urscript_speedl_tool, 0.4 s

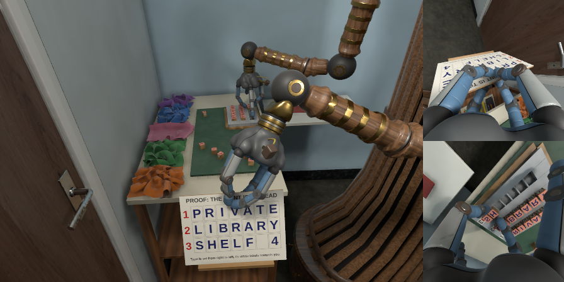R 152 638 1289, 0 100 -1, -100 0 1, 28, tips 0 -24 179, 137 0 165, 0 24 179, -136 0 165. L 11 456 433, -50 76 -41, -61 -65 -46, 4, tips 0 12 175, 11 0 175, 0 -12 176, -11 -1 176. Base. Camera 1484, -5 55 83, 100 8 0

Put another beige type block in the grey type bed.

speedl(in_tool([0.054, 0.044, -0.059, 0.00, 0.00, -0.08]), a=5) # right
rq_move(218) # right
set_thumb([0.000, 0.000, 0.000]) # right
set_index([0.020, 0.000, -0.016]) # right
set_middle([0.000, -0.005, -0.004]) # right
set_ring([-0.022, 0.000, -0.017]) # right
speedl(in_tool([0.000, 0.000, 0.000, 0.00, 0.00, 0.00]), a=5) # left
rq_move(255) # left
set_thumb([0.000, 0.000, 0.000]) # left
set_index([0.000, 0.000, 0.000]) # left
set_middle([0.000, 0.000, 0.000]) # left
set_ring([0.000, 0.000, 0.000]) # left
set_base([0.000, 0.000, 0.000])
